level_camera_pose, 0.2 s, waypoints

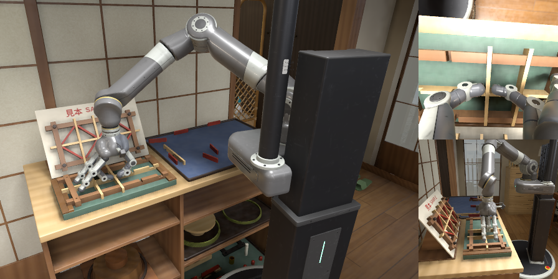R -328 585 948, -1 100 -1, -82 -2 -57, 12, tips 0 -19 158, 30 125 157, 0 16 160, -30 125 157. Base. Camera 1432, 1 41 91, 100 -3 0
R418646487499600499418498443012t500500500i500500500m500500500r500500500 B500500500

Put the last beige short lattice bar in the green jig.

R418642487499600499418498443012i500499500
